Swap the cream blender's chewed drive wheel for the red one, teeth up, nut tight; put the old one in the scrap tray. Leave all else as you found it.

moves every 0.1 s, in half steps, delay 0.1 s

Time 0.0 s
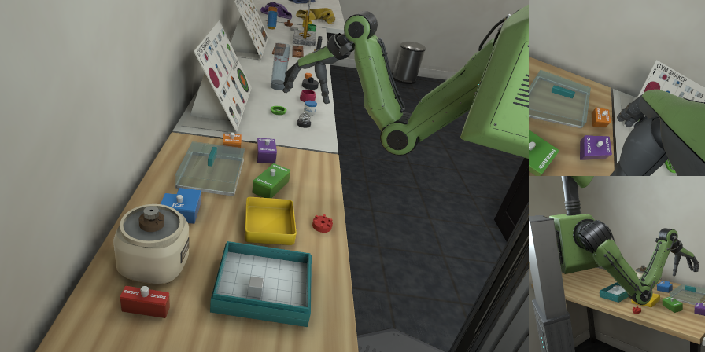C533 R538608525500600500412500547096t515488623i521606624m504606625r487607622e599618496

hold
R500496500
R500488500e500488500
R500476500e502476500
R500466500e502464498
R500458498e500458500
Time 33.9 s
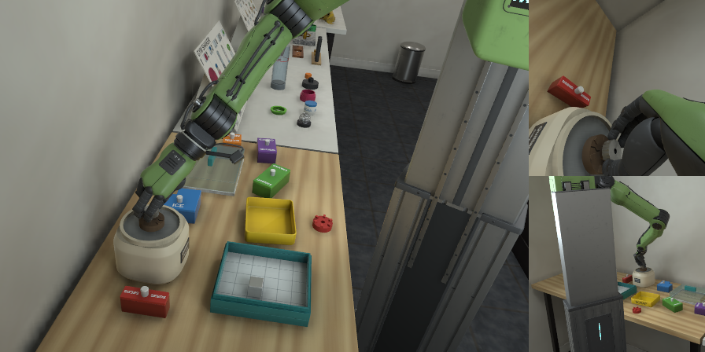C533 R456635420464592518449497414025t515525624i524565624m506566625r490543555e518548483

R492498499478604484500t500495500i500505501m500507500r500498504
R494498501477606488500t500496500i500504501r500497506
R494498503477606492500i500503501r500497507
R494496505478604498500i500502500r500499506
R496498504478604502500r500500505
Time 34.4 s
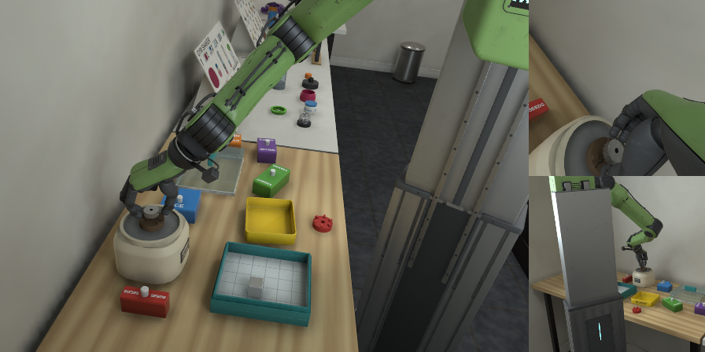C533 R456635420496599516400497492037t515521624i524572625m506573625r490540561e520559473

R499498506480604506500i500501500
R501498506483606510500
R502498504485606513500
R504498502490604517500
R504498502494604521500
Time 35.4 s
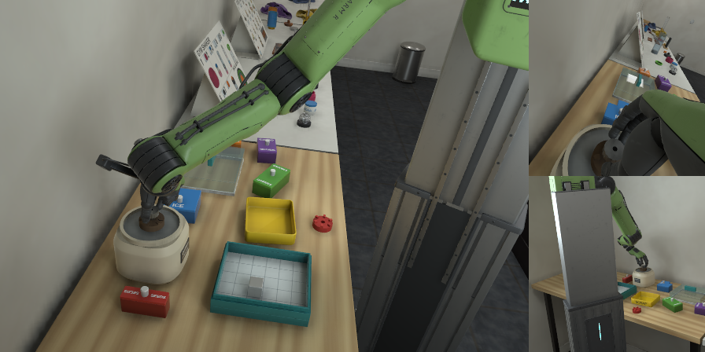C533 R456635420475596510526497597030t515524624i524569625m506569625r490540566e515571437

R500498502500510504500i500499500
R498498504497472490500t500503501m499500500
R497498506494436476500t500501500i499497499m500498499
R497498506495410470500t500507498i499494498m500495498r500500498
R494498505497396468500t500511497i499493499m500494498r500500497
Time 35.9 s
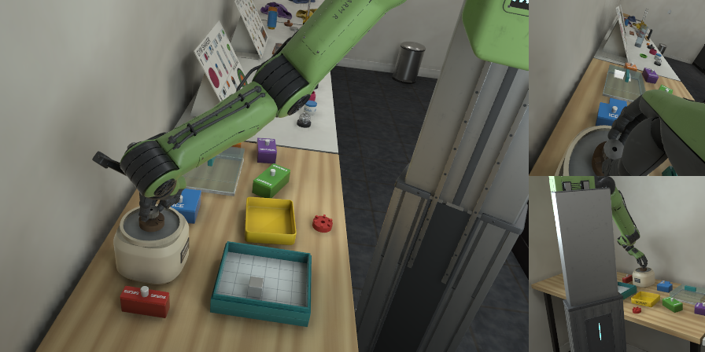C533 R456635420475596510524497597025t516527625i524567625m506567625r490540566e515571437

R496498502501394472500t500513496i499493498m500494498
R496498500506396477500t500514496m500494498r500500497
R498498498510396481500t500515496i499493498m500493498r500500497
R498498498515394485500t500517495i499493498m500493497
R500500496517394488500t500520494i499492498m500492497r500500497
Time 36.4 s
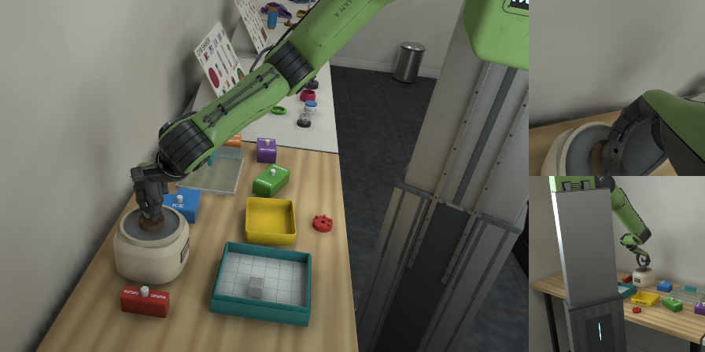C533 R456635420497600499435498576022t516528624i524564625m506565625r490541562e519568458

R502500496519396492500
R502500496522396496500t499518494i499493498r500501497
R502500498522394502500t499516495m499493497
R504500498523394506500t499514496i499495499r500501498
R504502500523396510500t499513496m500494497r500501498
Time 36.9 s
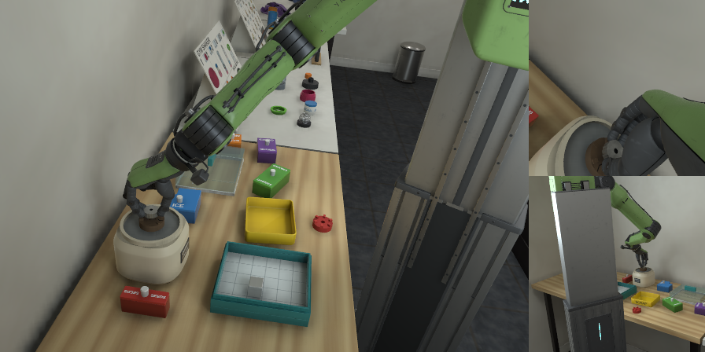C533 R456635420496599516401497490021t517528624i524563625m506565625r490541558e520559473

R506502499523396514500t498512497i499496499m500495498
R506502501522396518500r500501499
R506502503518400522500
R504502504514422521500
R500502504507450515500t498510497i500497499m500496498
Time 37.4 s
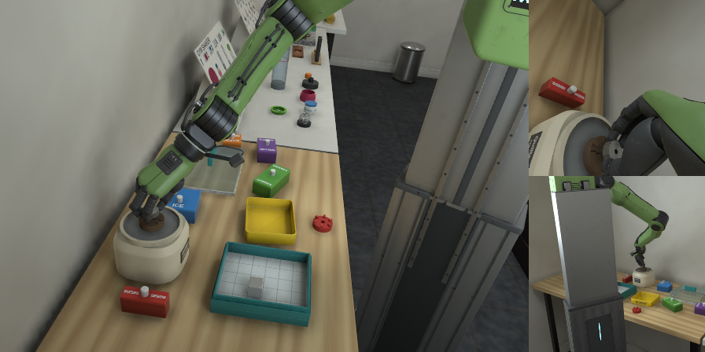C533 R457635420464592518450497413022t516527624i524563625m506565625r490543556e518548483

R496500502500490504500t499503500i500499500m500499500
R494500499495526492500t500499500i500501500m500501500
R490500497490564481500t500498500i500502500m500502500
R488500499484592477500t500497500i500504500m500504500
R490498499480604478500t501496500i500504500m500505500
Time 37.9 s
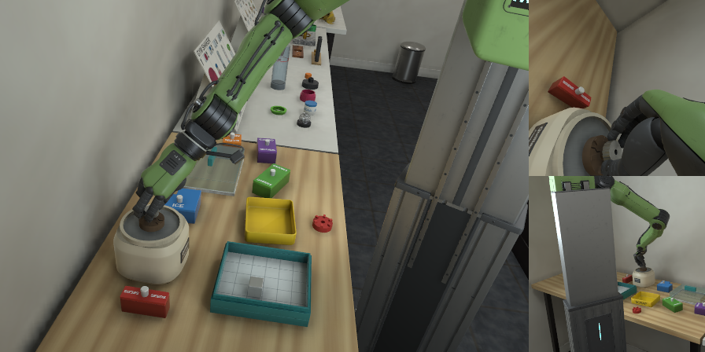C533 R456635420464592517450497413025t516525624i524564625m506566625r490543555e518548483

R494498499478606484500t500495500i500507500m500506500r500498505
R494498501477606488500t499497500r500499505
R494498503477606492500i500504500r500499505
R494496505478606498500m501501500r500499506
R496496504478604502500i500501501
